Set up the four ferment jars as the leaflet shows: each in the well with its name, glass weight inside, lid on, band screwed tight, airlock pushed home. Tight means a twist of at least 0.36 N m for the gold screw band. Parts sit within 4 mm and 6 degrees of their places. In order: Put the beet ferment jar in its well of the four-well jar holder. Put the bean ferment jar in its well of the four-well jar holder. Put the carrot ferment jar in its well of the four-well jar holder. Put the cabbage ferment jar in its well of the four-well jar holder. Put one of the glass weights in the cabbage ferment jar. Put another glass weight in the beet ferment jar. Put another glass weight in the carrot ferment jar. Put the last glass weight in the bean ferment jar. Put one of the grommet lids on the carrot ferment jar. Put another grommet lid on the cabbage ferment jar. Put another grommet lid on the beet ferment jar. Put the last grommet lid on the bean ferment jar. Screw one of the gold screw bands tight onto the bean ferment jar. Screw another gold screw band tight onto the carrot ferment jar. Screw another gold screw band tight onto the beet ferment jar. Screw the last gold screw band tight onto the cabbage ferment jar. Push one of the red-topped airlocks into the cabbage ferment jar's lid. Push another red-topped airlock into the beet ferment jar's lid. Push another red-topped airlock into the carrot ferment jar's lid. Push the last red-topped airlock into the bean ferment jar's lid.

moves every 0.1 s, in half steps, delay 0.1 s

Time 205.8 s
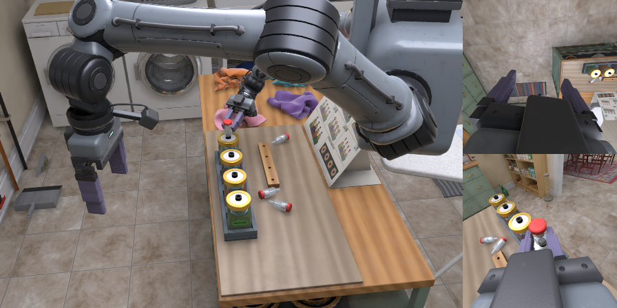C537 R488735605455539419413500549028e570650623 L444632401500600500515500599094e518561389

hold
hold
R500500500500500500500
hold
hold
hold
R500500500
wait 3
R500500500500500500516
hold
hold
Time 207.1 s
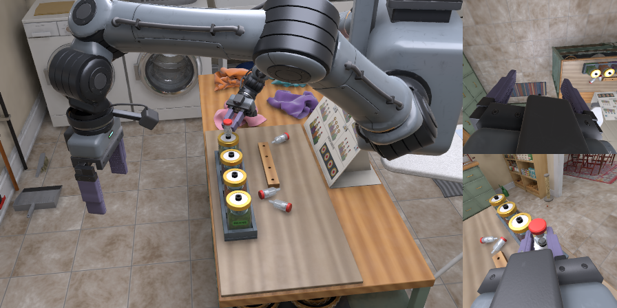C537 R488735605455539419413500549028e570650623 L444632401500600500515500599094e518561389

hold
hold
hold
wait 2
R500456500501500499500
R503418503506500503500
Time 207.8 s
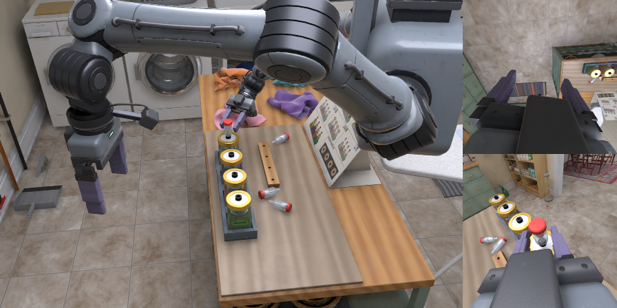C537 R488735605455539419413500549044e570650623 L444632401500600500515500599094e518561389

R520430520521490521500
R538466527537478539500
R547502535549470553500
R554530539556466558500
R557542539557462556500
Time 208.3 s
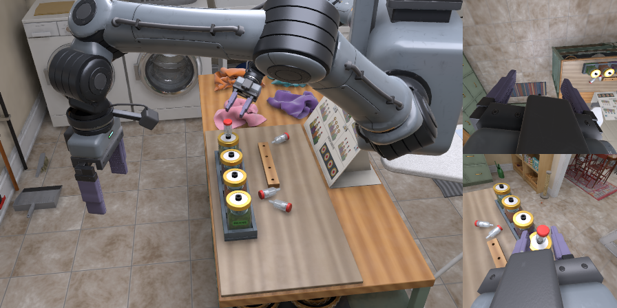C537 R495723611455547425412465531044e582636630 L444632401500600500515500599094e518561389

R557544542558458555500
R556542543560456553500
R557542542560454553500
R557542542560450550500
R557542542560448548500
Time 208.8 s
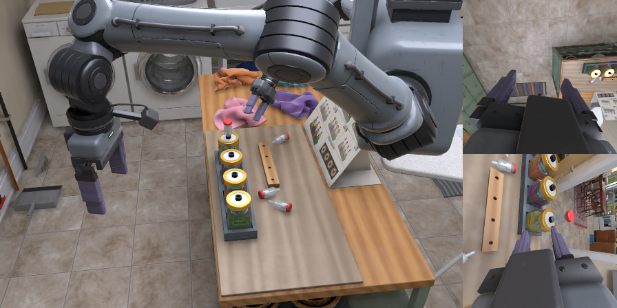C537 R510735622453562437444424467044e588631631 L444632401500600500515500599094e518561389

R556542543560446545500
R558544543563444542500
R558544543563442539500
R558542543561440538500
R557546545561438535500
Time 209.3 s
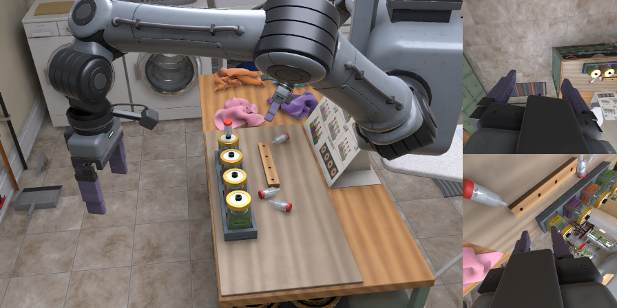C537 R526747634453575453507450414044e592630631 L444632401500600500515500599094e518561389

R556552543560440531500
R541560529544454521500
R526562517527472513500
R510542507511486506500
R503518503
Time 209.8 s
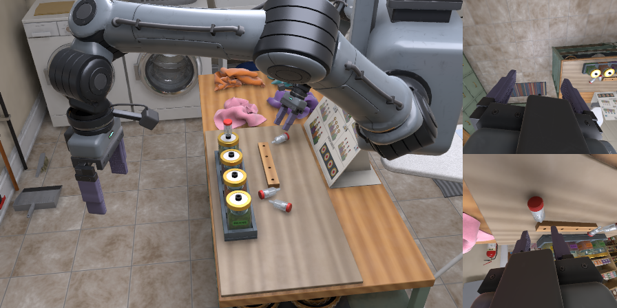C537 R539762644453582467556498417044e591637630 L444632401500600500515500599094e518561389

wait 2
R500500500
hold
R501502499
R501514496501502501500
R504526493
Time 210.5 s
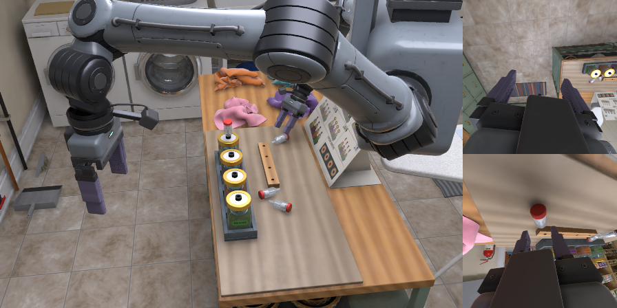C537 R539765644453582467557500418044e590640629 L444632401500600500515500599094e518561389

R503540494
R501546499
R500536497
R500520500
hold
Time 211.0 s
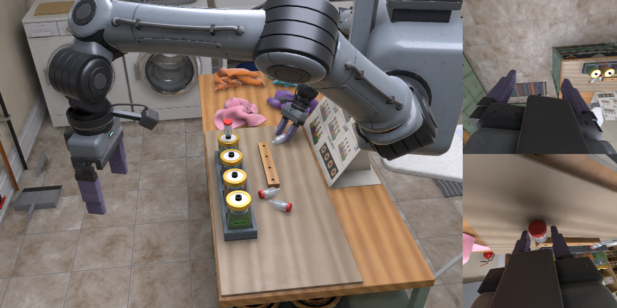C537 R540774643452582467557500418044e587649626 L444632401500600500515500599094e518561389

R500502500
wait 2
R500500500500500500460
R500500500500500500460
R500500500500500500460
hold
R500498500500500500463
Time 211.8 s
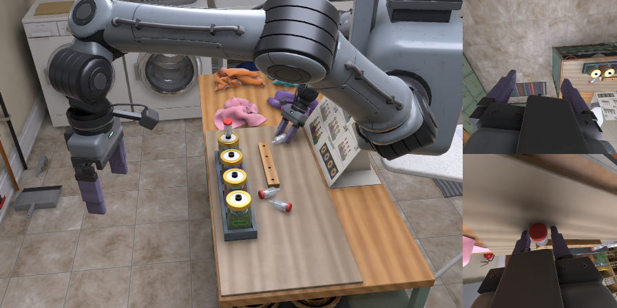C537 R540775643452582467557500418037e587651625 L444632401500600500515500599094e518561389

hold
R500500500
hold
hold
hold
R496462499499502499500
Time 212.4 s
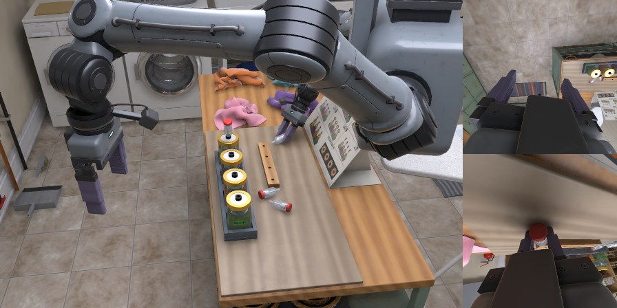C537 R540775643452582467557500418030e587651625 L444632401500600500515500599094e518561389

R493424493494506494500
R486406486487514487500
R476404462476522479500
R460414438464534468500
R447428425456546457500
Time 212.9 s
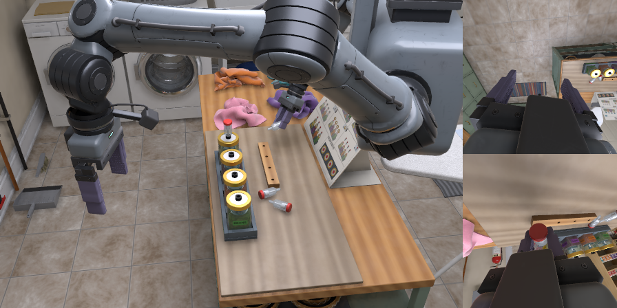C537 R535754637458583463543483411030e593631631 L444632401500600500515500599094e518561389

R440444416451552449500
R437452413451554444500
R434456410456554440500
R434458410458554437500e442516496
R434458410461552434500e432520492
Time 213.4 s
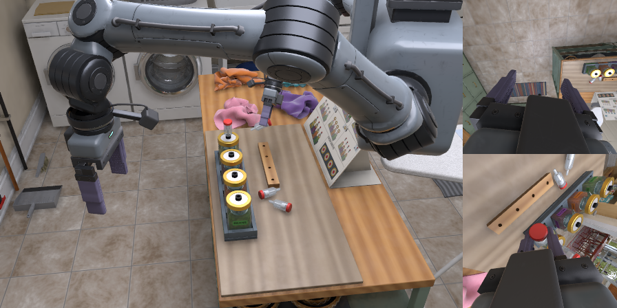C537 R518739614476580445477440424030e588628632 L444632401500600500515500599094e518561389

R434456413464552431500e426522489
R436456411467550428500
R436456411471548427500
R434456413474546424500
R438462417478542425500
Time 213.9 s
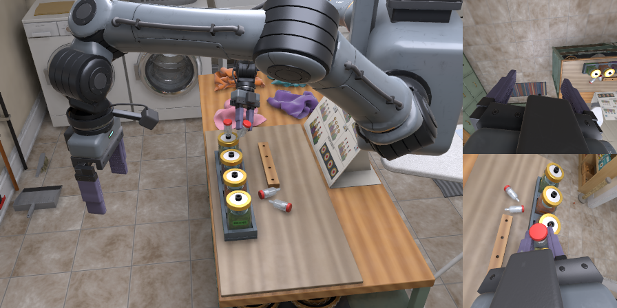C537 R500727589497569427412463469030e568635628 L444632401500600500515500599094e518561389

R453488434484530439500
R469516455490520462500
R484524479496510482500
R496520496
R500512503500500500500
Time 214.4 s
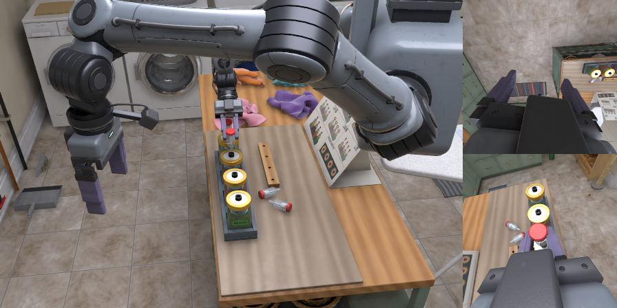C537 R491727576507560420400500492030e549642618 L444632401500600500515500599094e518561389

hold
R500502500
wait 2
R500502500
R500508503
R500512500
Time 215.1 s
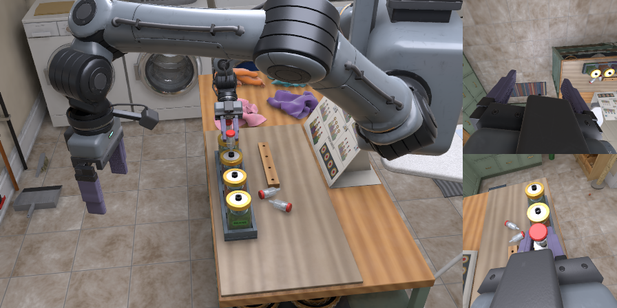C537 R491729576507560420400500491030e548643617 L444632401500600500515500599094e518561389

R500510500
R500510500
R500512500
R500512500
R500510500
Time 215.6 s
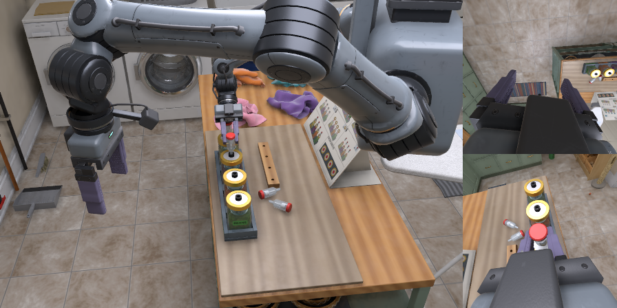C537 R491732576507560420400500491030e547644616 L444632401500600500515500599094e518561389

R500510500
R500512500
R500512500
R500510500501500501500
R500508500
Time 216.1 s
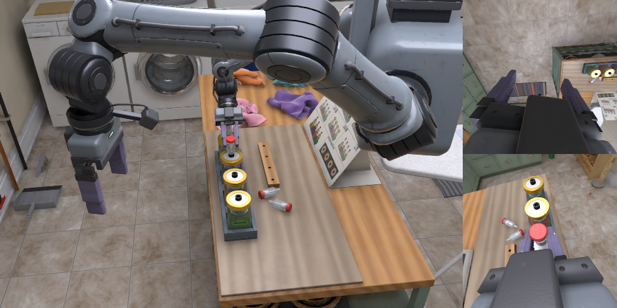C537 R491735576507560420400500491030e546646614 L444632401500600500515500599094e518561389

R501510501
hold
hold
R501500499500500500500
hold
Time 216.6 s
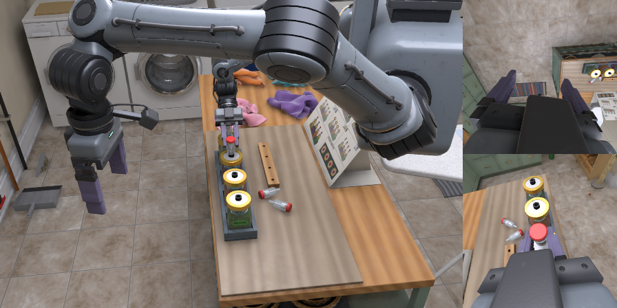C537 R491735576506559420400499491030e546646614 L444632401500600500515500599094e518561389

hold
hold
R500502500500500500514
hold
hold
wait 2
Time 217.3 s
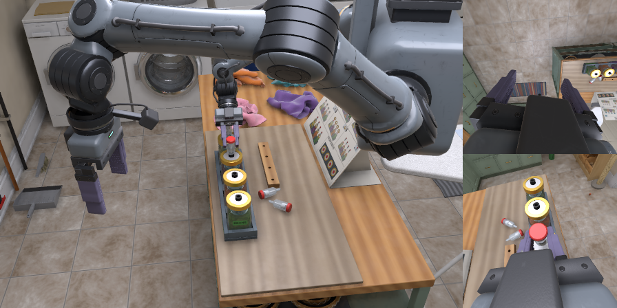C537 R491735576506559420400499491038e546646614 L444632401500600500515500599094e518561389

hold
hold
hold
R500466500501500501500
R499430501
R499408504
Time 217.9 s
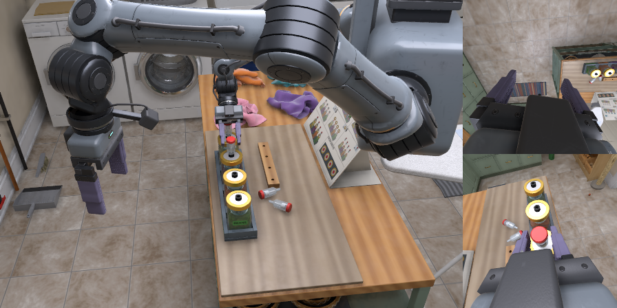C537 R491730576506560420400498491044e547645616 L444632401500600500515500599094e518561389

R500408500
R500442500
R500482500
hold
hold
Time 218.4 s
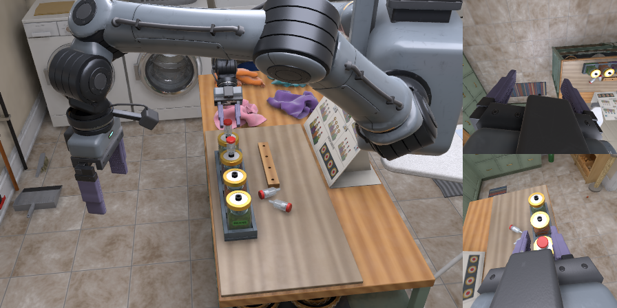C537 R491715576506560420400499491044e554637622 L444632401500600500515500599094e518561389

B499499500
B492495500
B481486500
B469478500
B462473500
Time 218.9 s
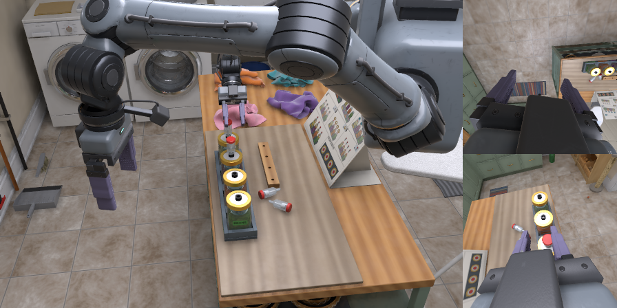C537 R497715579506560420400498491044e558637624 L450632404500600500515500599094e523561392

R503500500 B461472500
B467476500
B477484500
hold
hold
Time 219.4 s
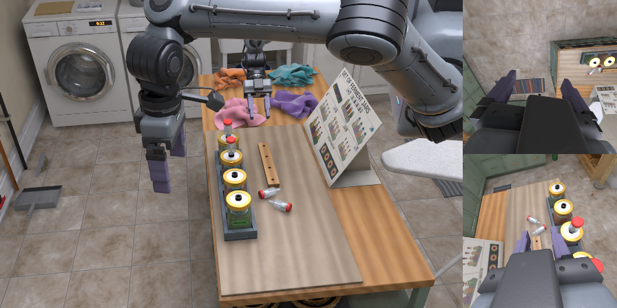C537 R516715589506560420400499491044e578637634 L469633414500600500515500599094e543561402

hold
hold
hold
hold
R504522482520514483500
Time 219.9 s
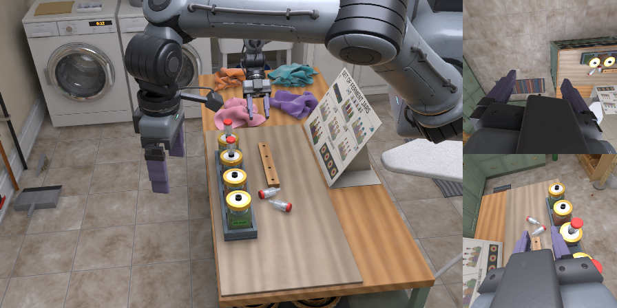C537 R515715589506560420400499491044e578637634 L468632414500600500515500599094e543561402

R507544462539528463500
R509556450552540456500
R508560446560548456500
R511562443563556458500
R511564443565562463500
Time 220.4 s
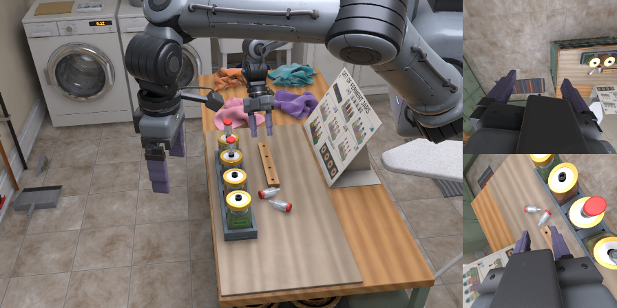C537 R518730575510589455413530538044e575643631 L468632414500600500515500599094e543561402

R511572446568564471500e423532438
R509582448566564478500e397516416
R507594456558556487500e406522405
R505602469547544495500e433544403
R508596480528526497500
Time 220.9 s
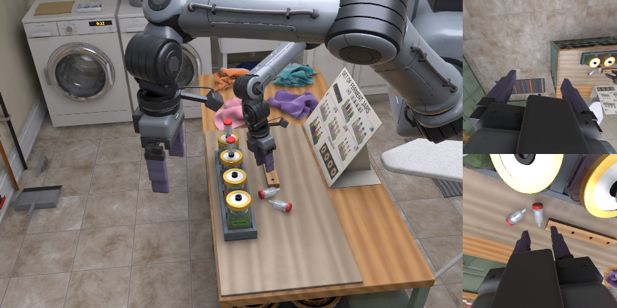C537 R520751563515599499450509586044e556649614 L468632414500600500515500599094e543561402

R504576490513512498500
R500544500506506500500
R500518500501502501500
hold
R501500501
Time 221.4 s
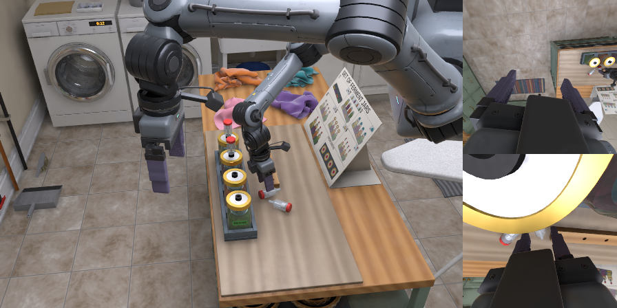C537 R521765561516598507458500591044e552658601 L468632414500600500515500599094e543561402

hold
hold
R500514497500498500500
R501528496
R503542494500498500500
R501546499
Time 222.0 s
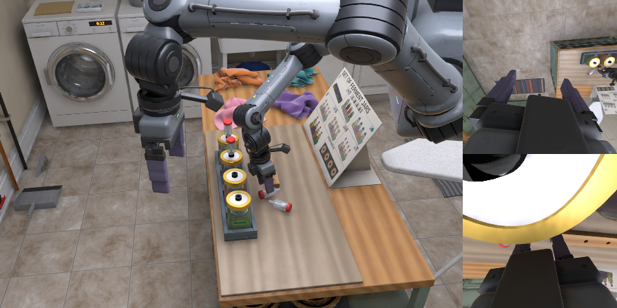C537 R521768560516598507457500590044e552659600 L468632414500600500515500599094e543561402

R500536500
R499520501
R499508501
hold
hold
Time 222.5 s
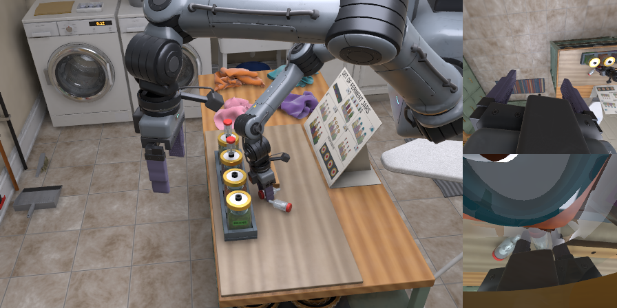C537 R521776560516598508457500590044e552663596 L468632414500600500515500599094e543561402

hold
R500500500500500500460
R500500500500500500460
R500500500500500500460
hold
R500500500500500500471
hold
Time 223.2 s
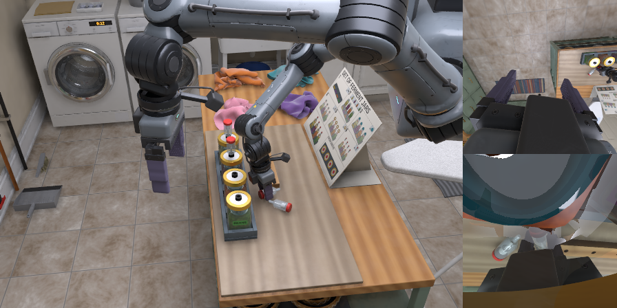C537 R521777561516598508457500590028e552663596 L468632414500600500515500599094e543561402

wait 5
R500462500
R499424499499500501500e498460540
R489400497490496507500e506446562
R482394490477492514500e526448579
R467398485459486530500e562450603
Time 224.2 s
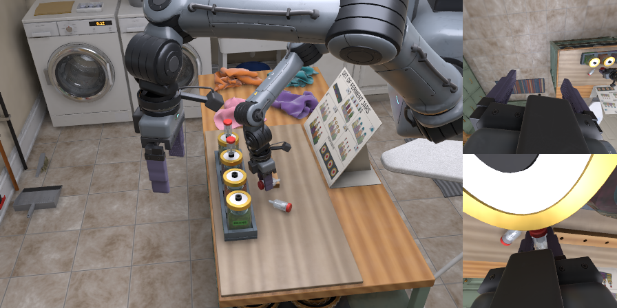C537 R520762560512599505456501590028e553656604 L468632414500600500515500599094e543561402

R450406476442480547500e596458614
R443418472438476557500e610472599
R442430471438476563500e608488575
R442438474440480567500
R443442478441482568500
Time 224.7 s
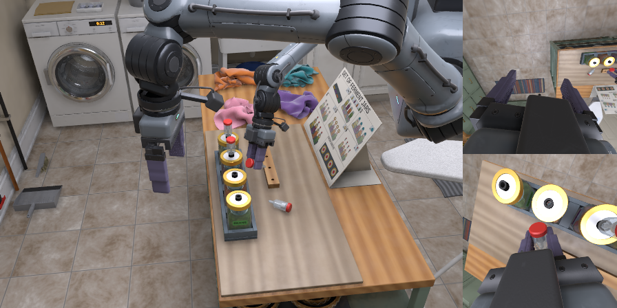C537 R508738553475586456435519574028e575647629 L468632414500600500515500599094e543561402

R446446481445486570500
R448450485451490570500
R460470489461494557500
R473492493471498541500
R486508497485500524500
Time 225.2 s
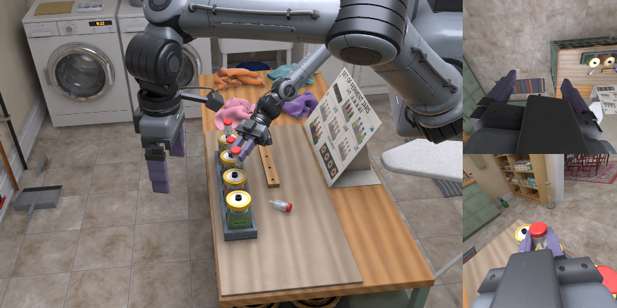C537 R494725548447531422418505558028e587657630 L468632414500600500515500599094e543561402

R497516500
R499512501
hold
hold
hold
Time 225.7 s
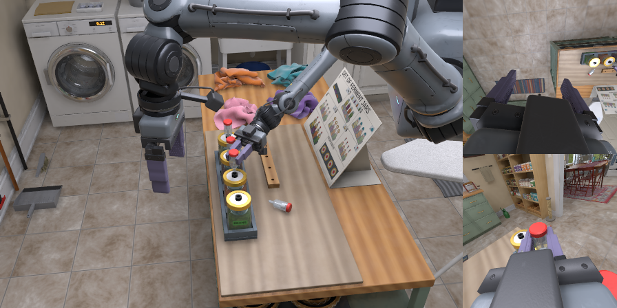C537 R492727548444520420418500557028e587662627 L468632414500600500515500599094e543561402

R501502501499500501500
R501508501
R500512500
R500510500
R500510500
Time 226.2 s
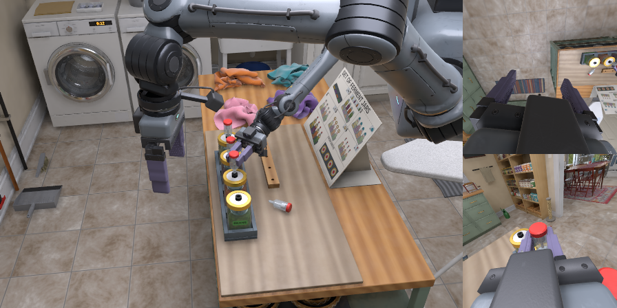C537 R492729548444519420418500557028e587663626 L468632414500600500515500599094e543561402

R500512500
R500510500
R500510500
R500512500
R500512500
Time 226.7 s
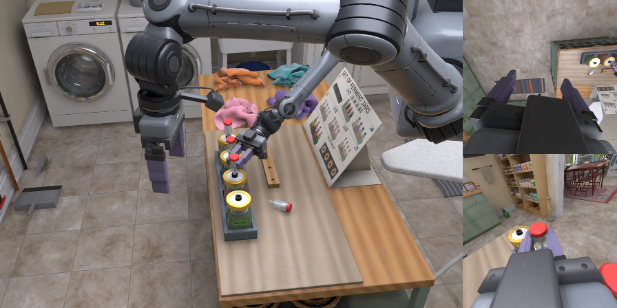C537 R492732548444519420418500557028e586665624 L468632414500600500515500599094e543561402

R500512500
R500510500
R500508500
R500508500
R500510500
hold
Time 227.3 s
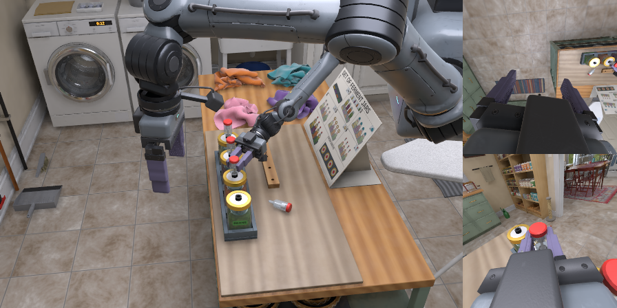C537 R492734548444519419418500557028e586667623 L468632414500600500515500599094e543561402

hold
R500500500500500500500
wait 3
R499500499500500500516
hold
hold
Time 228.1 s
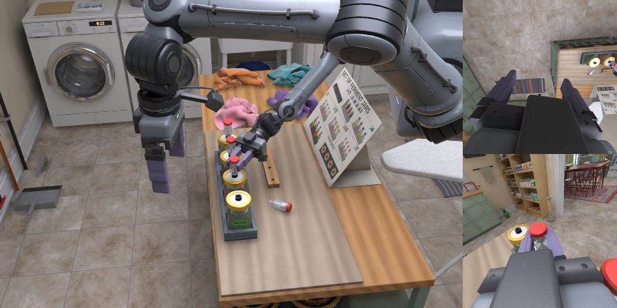C537 R492734548444519419418500557028e586667623 L468632414500600500515500599094e543561402

hold
hold
hold
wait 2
R501460501501500499500
R503424500506500500500
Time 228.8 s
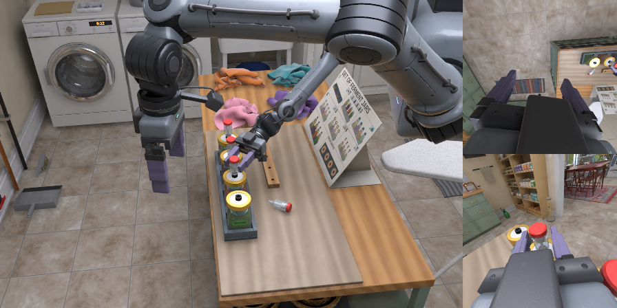C537 R492731547444519419418500557044e587665625 L468632413500600500515500599094e543561402

R514426500528500511500
R535454493555498521500
R547492493575492526500
R551522494587488529500
R554534494589482526500e497476509
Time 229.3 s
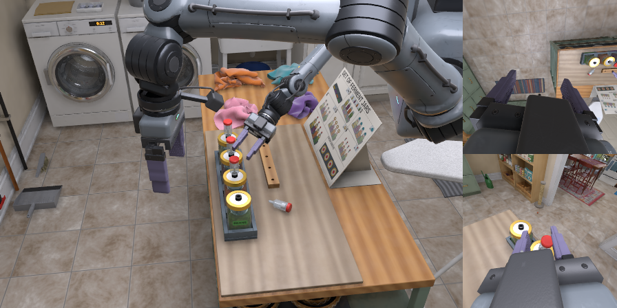C537 R500721546441544433420461545044e591651634 L468632414500600500515500599094e543561402

R555538495591478522500e487488502
R554538500594472519500e476500493
R558538498593468513500e464512482
R557538497593466508500e449524469
R557542497593464502500e433534454
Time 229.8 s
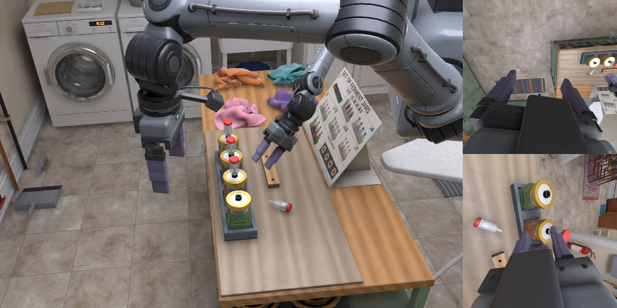C537 R516731546442577473428436474044e587649634 L468632414500600500515500599094e543561402

R555550498589464495500
R551554500582466491500
R545570500573468488500
R541596498565472485500
R531602497545482488500
